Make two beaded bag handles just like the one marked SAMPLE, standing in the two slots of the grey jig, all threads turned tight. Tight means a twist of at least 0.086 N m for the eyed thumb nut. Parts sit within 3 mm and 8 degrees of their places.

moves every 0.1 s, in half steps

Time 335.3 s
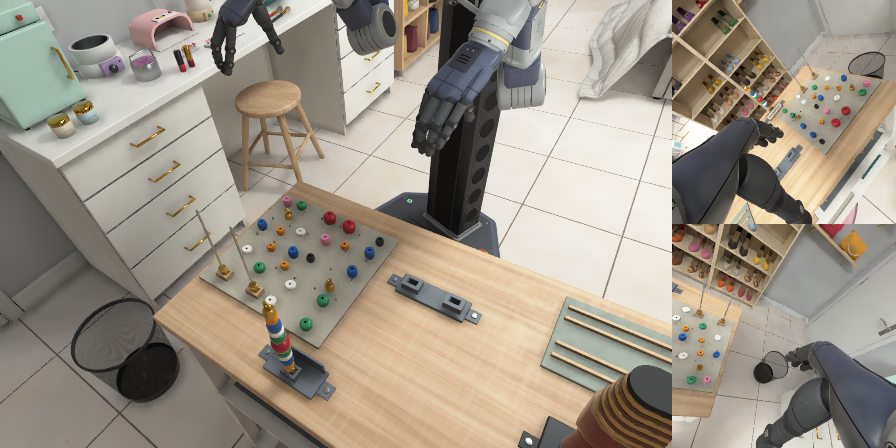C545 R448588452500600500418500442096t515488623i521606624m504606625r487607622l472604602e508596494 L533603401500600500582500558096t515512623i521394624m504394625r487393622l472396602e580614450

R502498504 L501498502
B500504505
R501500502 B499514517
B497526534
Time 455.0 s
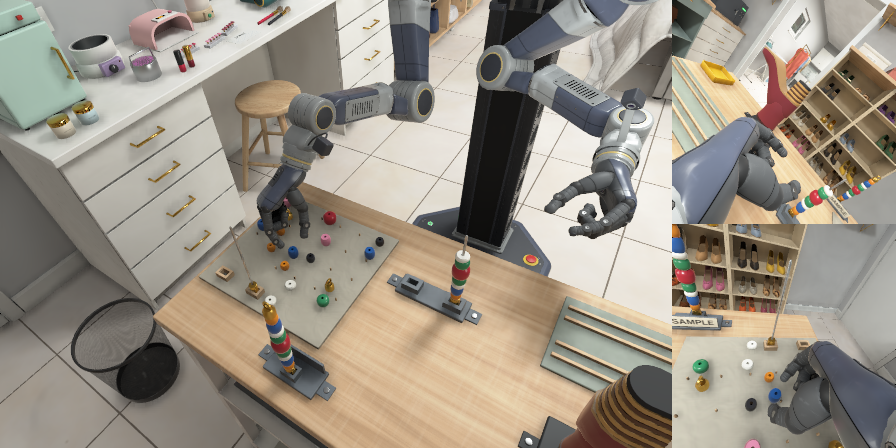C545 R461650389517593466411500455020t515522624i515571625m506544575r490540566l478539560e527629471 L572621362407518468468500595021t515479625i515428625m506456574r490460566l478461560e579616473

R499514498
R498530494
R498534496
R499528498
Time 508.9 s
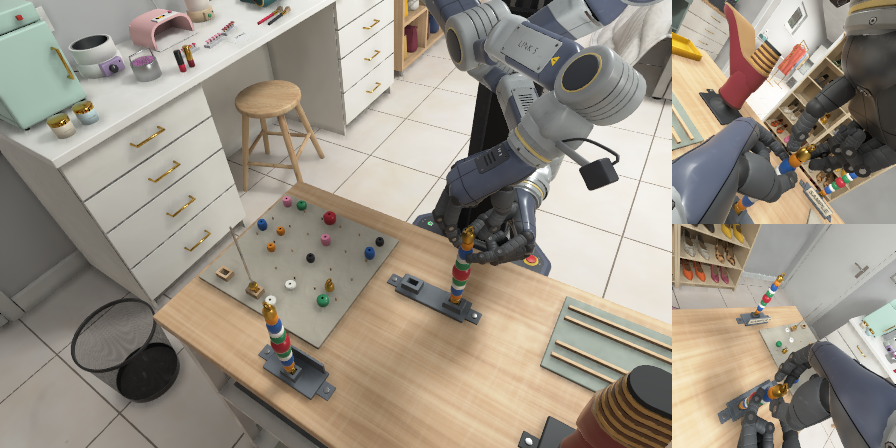C545 R534615352499600500400499501022t515528624i524566626m506565625r490540565l479538558e549578429 L535625353407518468468500595005t516466624i516437625m507455563r490457556l478459551e573612472

R499498503499498498500l500501501
R499500503499482498500
R500500504500462500500r500500501l500501501
R502500504500440500500
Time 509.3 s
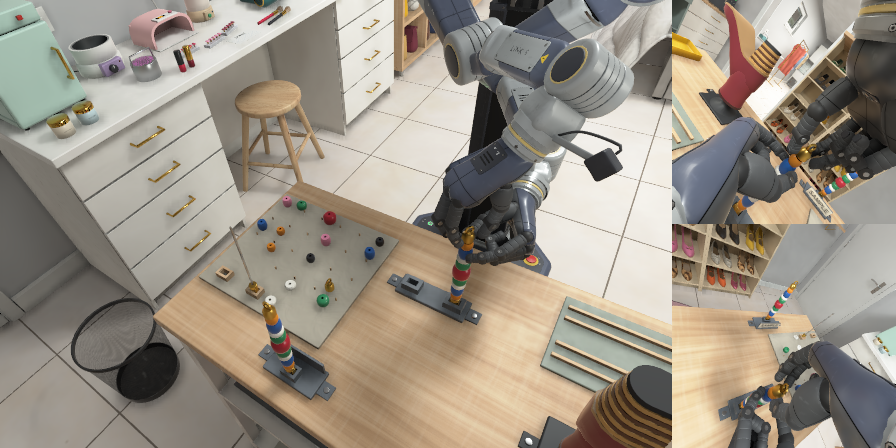C545 R534615352500600500402500480022t515528624i524566626m506565625r490540566l479539559e550585432 L535625353407518468468500595005t516466624i516437625m507455563r490457556l478459551e573612472

R499498503500422500500e499584539
R499498503500412500500
R499498503498408501500
R497498503498406501500
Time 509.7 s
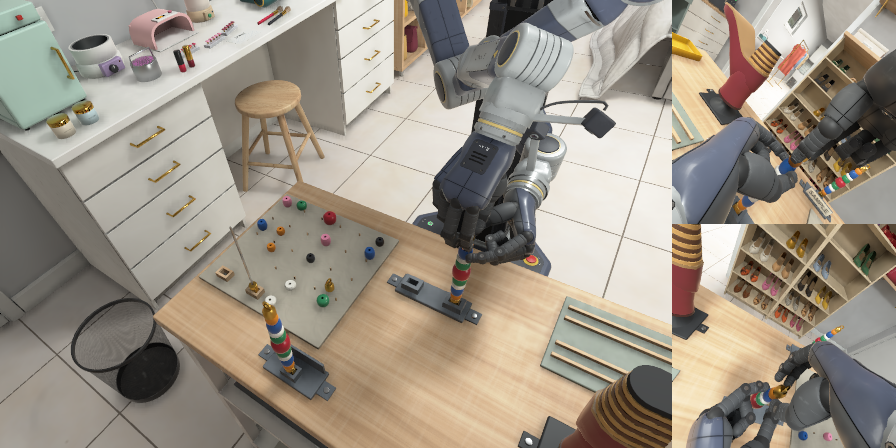C545 R534615353500600500437500423022t515528624i524566626m506565625r490540566l479539559e548602440 L535625353407518468468500595005t516466624i516437625m507455563r490457556l478459551e573612472

R497498503500406500500
R499500503500404500500
R501500502500404500500
R498498501500406500500
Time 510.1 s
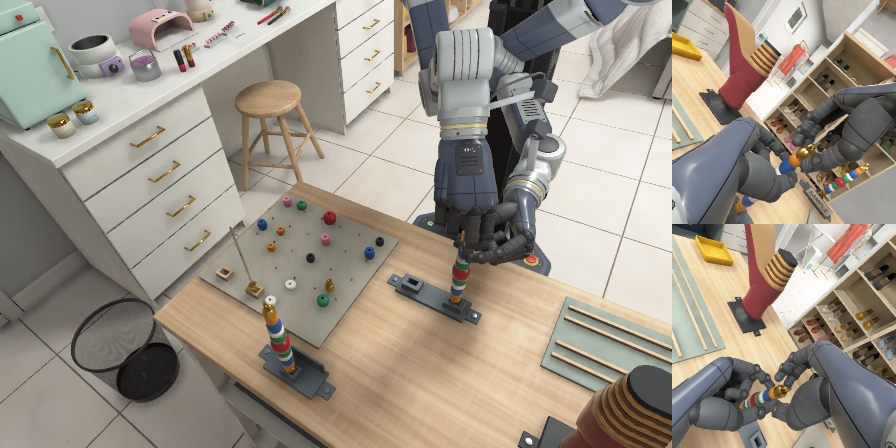C545 R534615353500600500505500400022t515528624i524566626m506565625r490540566l479539559e540607442 L534625353407518468468500595005t516466624i516437625m507455563r490457556l478459551e573612472

R498496501500406500500
R501498502500404500500
R501500502499404498500
R501498502501408497500
